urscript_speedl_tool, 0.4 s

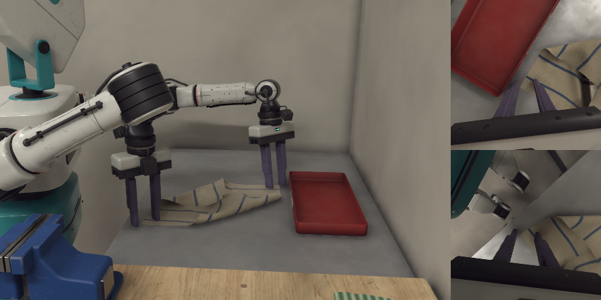R -188 492 1027, 1 100 1, 81 -1 58, 44. L 144 490 1258, 10 98 -15, -81 -1 -58, 38. Base. Camera 505, 0 30 95, 100 0 0

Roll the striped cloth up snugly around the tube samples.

speedl(in_tool([0.001, 0.030, 0.000, 0.01, -0.01, 0.00]), a=5) # right
rq_move(247) # right
speedl(in_tool([0.000, 0.025, 0.003, 0.00, 0.00, 0.00]), a=5) # left
rq_move(255) # left
set_base([0.000, 0.000, 0.000])
